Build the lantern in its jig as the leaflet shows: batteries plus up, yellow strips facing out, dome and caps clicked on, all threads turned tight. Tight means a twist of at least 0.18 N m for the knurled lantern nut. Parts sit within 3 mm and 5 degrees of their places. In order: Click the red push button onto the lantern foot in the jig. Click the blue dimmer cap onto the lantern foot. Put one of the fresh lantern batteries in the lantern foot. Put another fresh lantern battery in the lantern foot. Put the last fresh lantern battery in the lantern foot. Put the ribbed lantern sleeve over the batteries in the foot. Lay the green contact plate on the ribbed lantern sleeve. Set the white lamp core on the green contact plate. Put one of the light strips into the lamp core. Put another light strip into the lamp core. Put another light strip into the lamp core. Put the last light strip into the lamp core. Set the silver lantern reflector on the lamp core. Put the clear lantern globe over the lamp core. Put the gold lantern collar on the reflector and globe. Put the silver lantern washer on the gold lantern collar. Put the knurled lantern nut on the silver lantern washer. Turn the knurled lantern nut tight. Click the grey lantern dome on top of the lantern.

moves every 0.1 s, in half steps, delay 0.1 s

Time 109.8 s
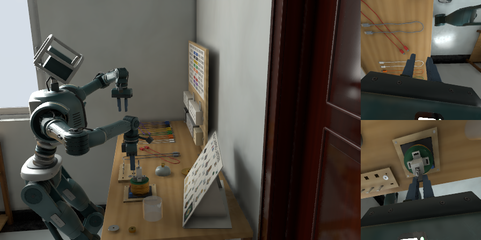C516 R451669625501600500512500401011e409613562 L421633747500600500401500514026e382600807

R501502502
R498506501
R500508500
R500508500
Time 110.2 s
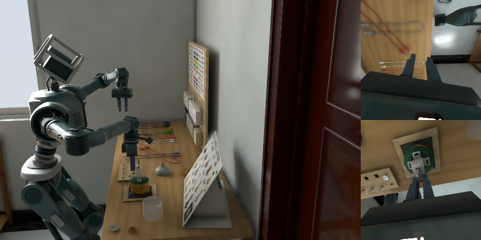C516 R451670626501600500512500401011e409614562 L421633747500600500401500514026e382600807

R500508500
R500510500500498500500
R500510500500494500500
R500510500500490500500
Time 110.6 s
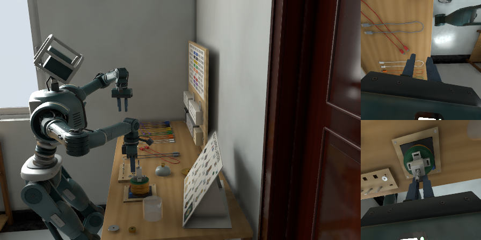C516 R451672626501600501515500401011e409614562 L421633747500600500401500514026e382600807

R500506500500492500500
hold
hold
R500500500500500500510
hold
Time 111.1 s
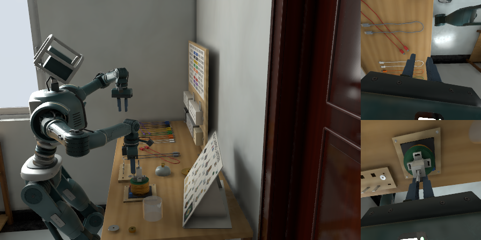C516 R451673626501600501518500402011e409615562 L421633747500600500401500514026e382600807

hold
hold
hold
hold
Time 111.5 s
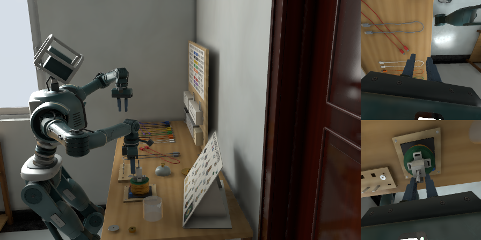C516 R451673626501600501518500402021e409615562 L421633747500600500401500514026e382600807

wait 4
R500500500500502500500
R499500498500506500500
R497498500500508500500
R498498501499506498500
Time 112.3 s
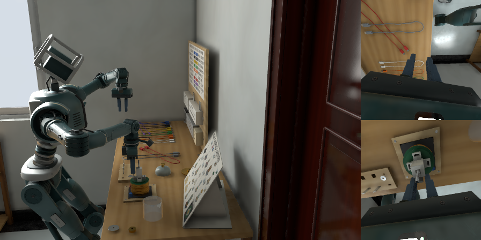C516 R451673626501600501514500401021e409615562 L421633747500600500401500514026e382600807

R500500500499504498500
hold
hold
R500500500500500500486
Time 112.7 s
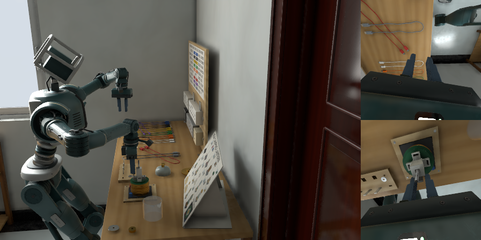C516 R451673626501600500513500401021e409615562 L421633747500600500401500514026e382600807

hold
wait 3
R498500501500500500496
hold
R500500500500506503500
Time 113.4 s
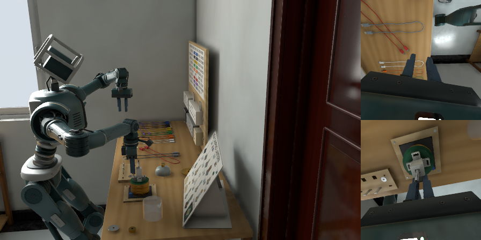C516 R451673626501600500512500401011e409615562 L421633747500600500401500514026e382600807

R500500500499512506500
R503500500500514507500
R503500500499512506500
R500500500500508503500
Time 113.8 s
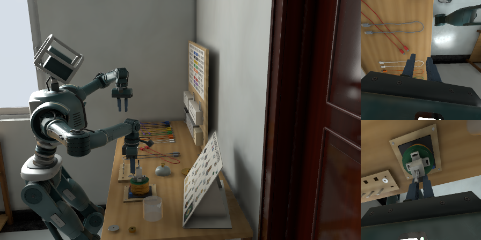C516 R451673626497600500503500400011e411615563 L421633747500600500401500514026e382600807

hold
hold
R500500500500500500510
hold
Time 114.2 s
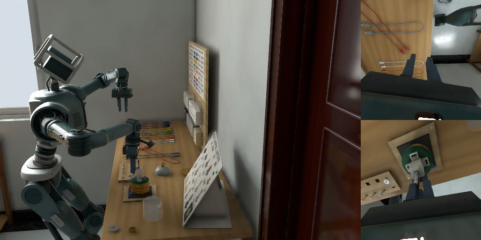C516 R451673626497600500502500400011e411615563 L421633747500600500401500514026e382600807

hold
hold
hold
hold
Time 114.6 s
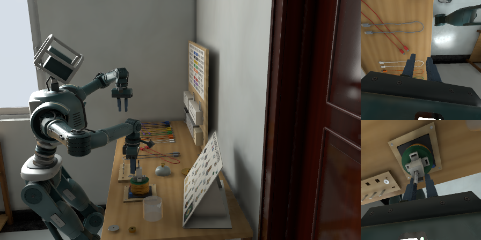C516 R451673626497600500502500400021e411615563 L421633747500600500401500514026e382600807

hold
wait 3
R497476500
R492458503500500500504
R470468520500498500500
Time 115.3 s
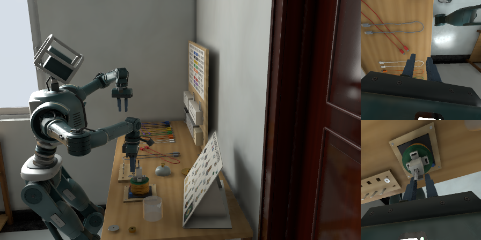C516 R449667626497600500502500400025e410613562 L421633747500600500401500514026e382600807

R446492542500496500500
R451512566500496497500e530498527
R464528583500496497500e552504544
R472534590500494500500e562510561
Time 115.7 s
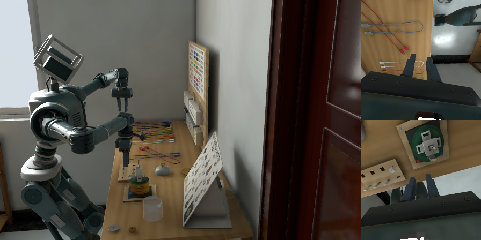C516 R440670639498600500505500400025e416613568 L421633747500600500401500514026e382600807

R473536592500494500500e563514568
R473536592500494497500e559520573
R473534592502494496500e554520580
R474534589502494499500e548520586
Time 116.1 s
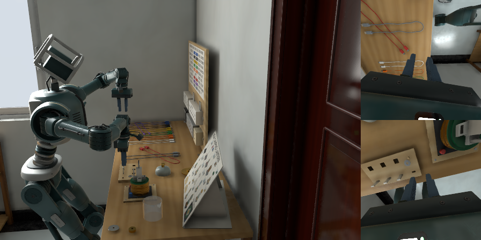C516 R434677660500600500510500400025e430617584 L421633747500600500401500514026e382599807

R476532585502496499500e540522582
R482532563502496499500e526522563
R489530536
R495520514
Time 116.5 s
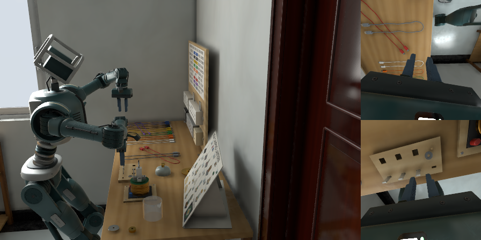C516 R430684673500600500512500401025e436621598 L421633747500600500401500514026e382600807

R498506504
hold
hold
R500516500
R500534500
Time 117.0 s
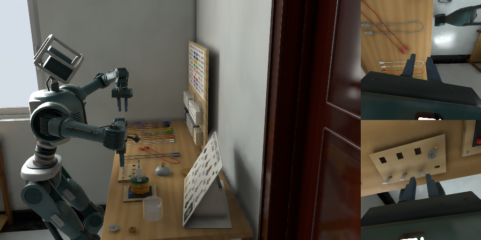C516 R430686674500600501512501401025e436623599 L421633747500600500401500514026e382600807

R500534500
R500522500
R500510500
hold
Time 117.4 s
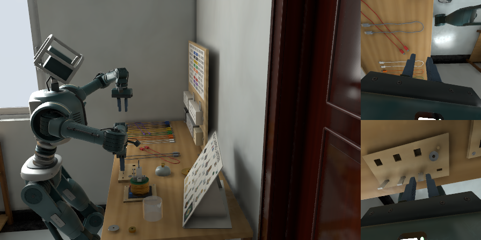C516 R430692674500600501513501401025e436626599 L421633747500600500401500514026e382600807

hold
R500500500500500500482
hold
hold
hold
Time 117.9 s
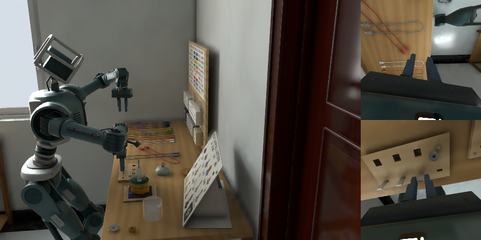C516 R430692674500600501513501401012e436626599 L421633747500600500401500514026e382600807

hold
hold
R500500500500500500496
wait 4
R500480500
R502462499500498500500
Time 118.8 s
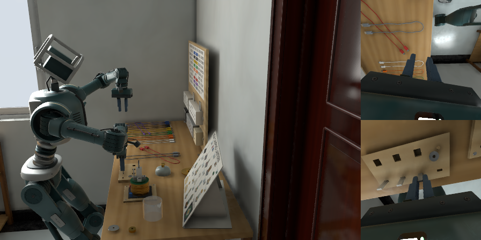C516 R430690674500600501513501401011e436625599 L421633747500600500401500514026e382600807

R512464496500486500500
R520476493500474500500
R526486491500466500500
R527490490500464500500
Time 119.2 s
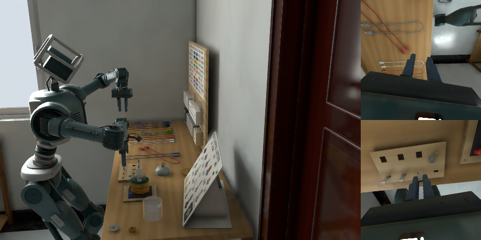C516 R433684673500600501529501404011e436621597 L421633747500600500401500514026e382600807

R529492489500464500500
R529492489500464500500
R527492490500462500500
R527492490500462500500
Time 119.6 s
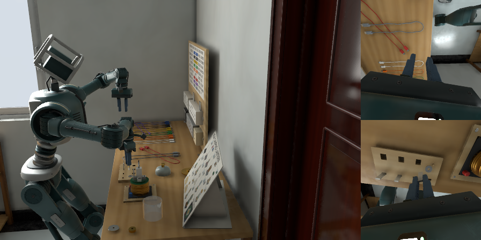C516 R440682670500600501558500418011e435619595 L421633747500600500401500514026e382600807

R529492489500462500500e498486494
R529492489500464500500
R527492490500464500500
R528492491500462500500
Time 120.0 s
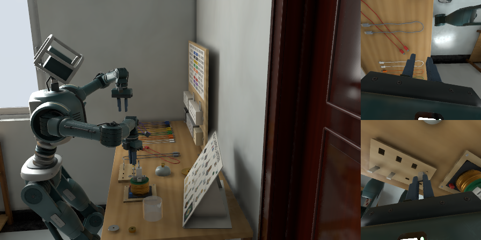C516 R446681668500600500576500435011e434617593 L421633747500600500401500514026e382600807

R528492491500462500500
R527492490500464500500
R526492488500464500500
R528492487499462498500
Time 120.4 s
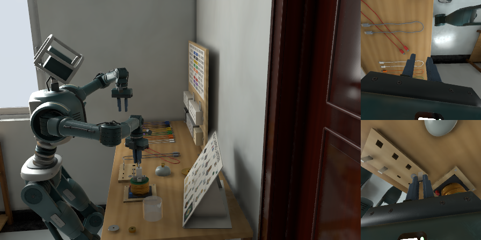C516 R452679666500600500591500459011e434616592 L421633747500600500401500514026e382600807

R526492488499462498500
R525492487500462500500
R524492485500462500500
R522492486500464500500
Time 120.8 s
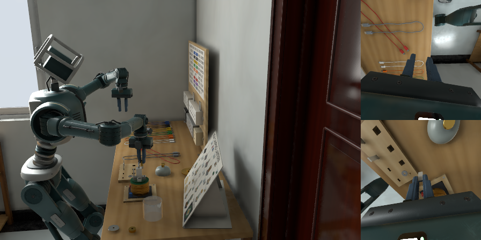C516 R458677662501600499599499490011e434615591 L421633747500600500401500514026e382600807

R519492486500464500500
R520492483500462500500
R517492480500462500500
R516492481500462500500
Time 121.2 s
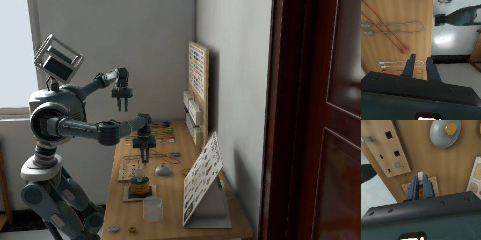C516 R462676659501600500599499515011e433614589 L421633747500600500401500514026e382600807

R515492479500462500500e495492486
R513494478500462500500e492492486
R511494477500464500500e491494484
R511492477500464500500e491494484
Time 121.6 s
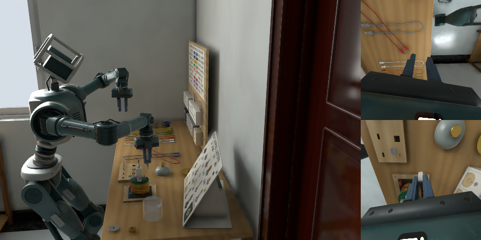C516 R465674654501600500591499542011e431613586 L421633747500600500401500514026e382599807

R509492476500462500500
R507492475500462500500
R505492474500462500500
R505492474500464500500
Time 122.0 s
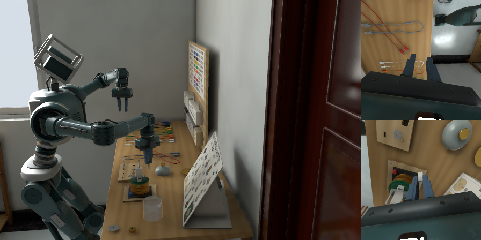C516 R467672649501600500575499566011e429612583 L421633747500600500401500514026e382600807

R505492474498464501500
R504492472498462501500
R504492472500462500500
R505492474500462500500
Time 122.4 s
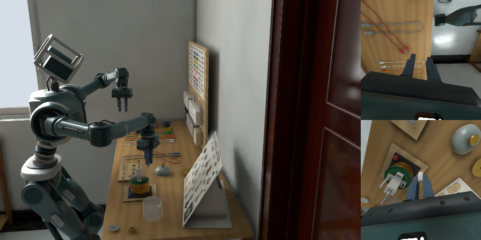C516 R468670643501600500553500585011e426612579 L421633747500600500401500514026e382600807

R505492474500464500500
R504494472500464500500
R504494472500462500500
R505492474500462500500
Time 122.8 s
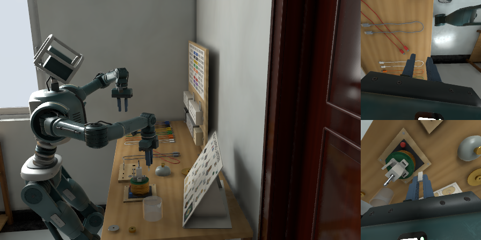C516 R469669636501600500524500597011e423612575 L421633747500600500401500514026e382600807

R507492472500464500500
R504492472500464500500
R501492472500462500500
R495496474500464500500
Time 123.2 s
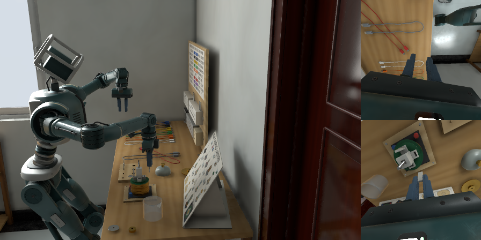C516 R470667631501600500499500600011e421612572 L421633747500600500401500514026e382600807

R477506479500476500500e480498480
R463514487500488500500e475496476
R474508495e483498483
R489502498
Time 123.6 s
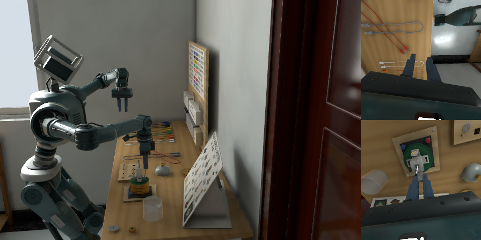C516 R464669627502600500487500599011e416611568 L421633747500600500401500514026e382601807

hold
R500502500
hold
R500504500
R502508499
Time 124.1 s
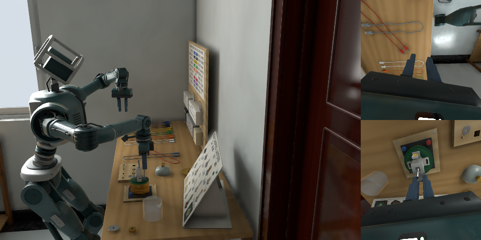C516 R464669627501600500487500599011e416611568 L421633747500600500401500514026e382600807

R502510499
R500508500
R500508500
R500510500
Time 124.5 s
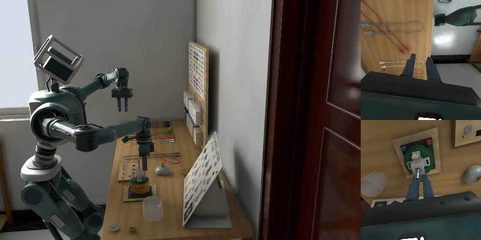C516 R464671627501600500487500599011e416612568 L421633747500600500401500514026e382600807

R500510500500494500500
R500510500500490500500
R500506500500492500500
hold
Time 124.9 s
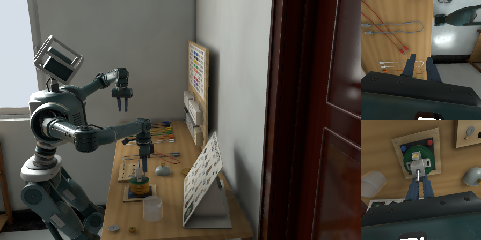C516 R464673627501600500483500599011e416613568 L421633747500600500401500514026e382600807

R500500500500502500500
hold
hold
hold
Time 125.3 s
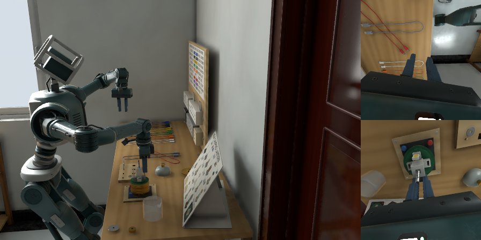C516 R464673627501600500483500599011e416613568 L421633747500600500401500514026e382600807

hold
hold
R500500500500500500510
hold
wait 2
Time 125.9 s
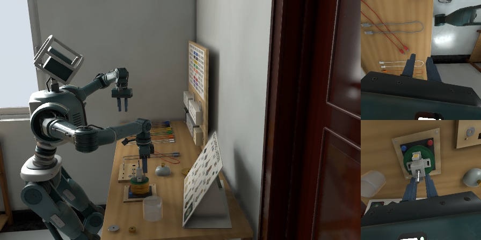C516 R464673627501600500483500599021e416613568 L421633747500600500401500514026e382600807

hold
hold
hold
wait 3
R500478500
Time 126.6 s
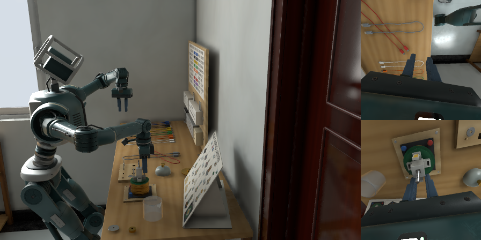C516 R464673627501600500483500599021e416613568 L421633747500600500401500514026e382600807

R504454505500500500504
R511448524
R512458546
R489486563500502500500
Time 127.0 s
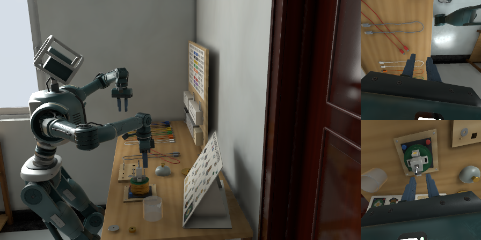C516 R466664631502600501483500599025e420609571 L421633747500600500401500514026e382600807

R459514572
R445530578500502500500
R444532576
R445532578e531504542
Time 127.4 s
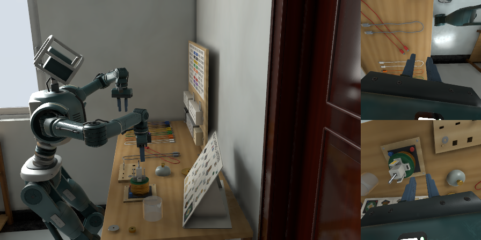C516 R457667647501600500485500599025e426611578 L421633747500600500401500514026e382600807

R445532578500502500500
R445530578
R444530576501502502500
R444530576
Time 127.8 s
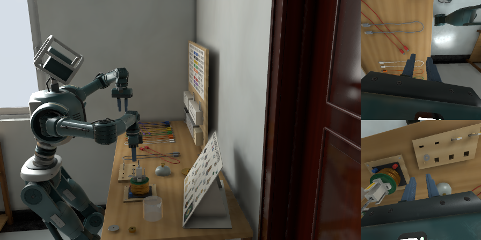C516 R445674664501600500486500599025e433613591 L421633747500600500401500514026e382600807

R445532578
R447530576
R451530571500502500500
R464530552
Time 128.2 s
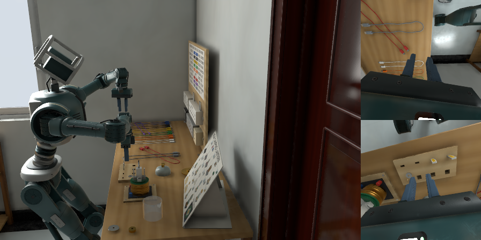C516 R433680681501600500487500599025e439617607 L421633747500600500401500514026e382600807

R478528531
R489518513
hold
hold
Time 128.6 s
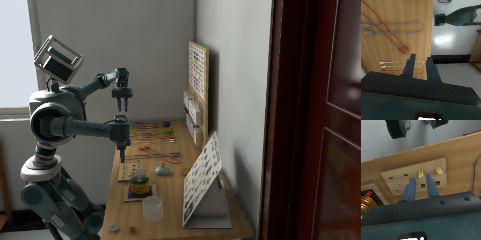C516 R428685686501600500487500599025e440620612 L421633747500600500401500514026e382600807

hold
R500516500
R502534499
R502534499
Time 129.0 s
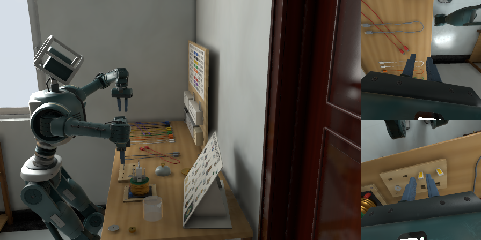C516 R428689686501600501487500599025e440622612 L421633747500600500401500514026e382600807

R500522500
R500510500
hold
hold
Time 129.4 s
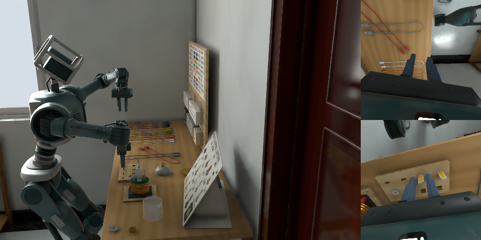C516 R428692686501600501487499599025e439624612 L421633747500600500401500514026e382600807

R500500500500500500483
hold
hold
hold
hold
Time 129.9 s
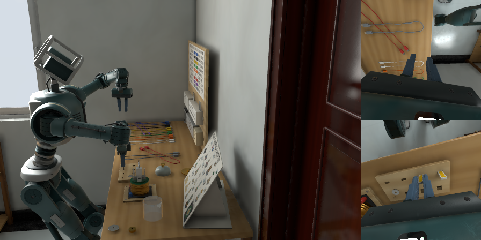C516 R428692686501600501487499599011e439624612 L421633747500600500401500514026e382600807

hold
R500480500500500500496
R502462496500502500500
R508462484500514500500e499472478
R516472471500526500500
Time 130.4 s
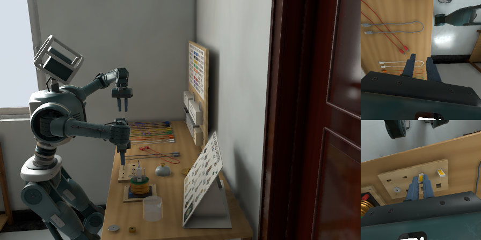C516 R429686685501600501492499600011e439620610 L421633747500600500401500514026e382600807

R522478462500532500500
R521482457500536500500
R522484456500536500500
R522486456500536500500
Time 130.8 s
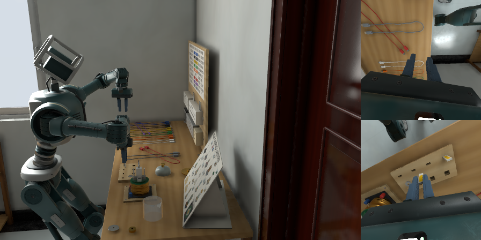C516 R433682677501600501514499599011e437617600 L421633747500600500401500514026e382600807

R524486458498536501500
R524484458498538501500
R522484456500538500500
R522484456499536498500
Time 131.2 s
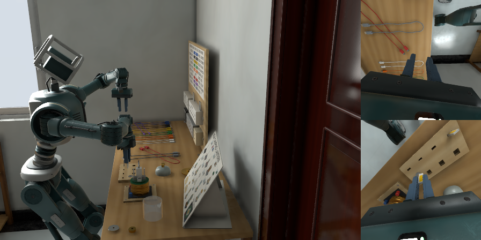C516 R439678666501600501545499590011e433616591 L421633747500600500401500514026e382600807

R522486456499536498500
R524486458500536500500
R524484458500536500500
R522484456500536500500
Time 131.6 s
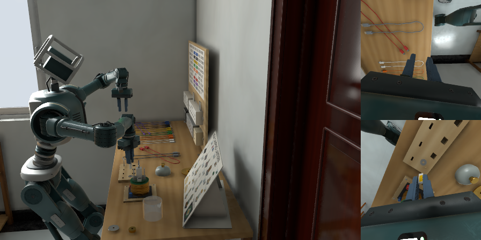C516 R444675658501600500565499576011e429614583 L421633747500600500401500514026e382600807

R522484456498536501500
R522486456498536501500
R524486458500538500500
R524484458500538500500
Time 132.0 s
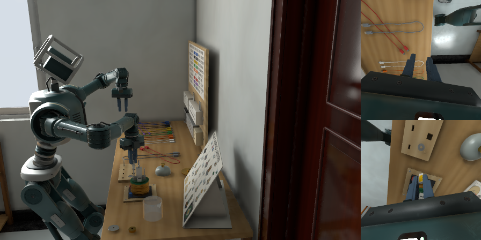C516 R449672648500600500583500555011e424613576 L421633747500600500401500514026e382600807

R522484456500536500500
R522486456499536498500e479486478
R522486459499536498500
R522486462500534500500
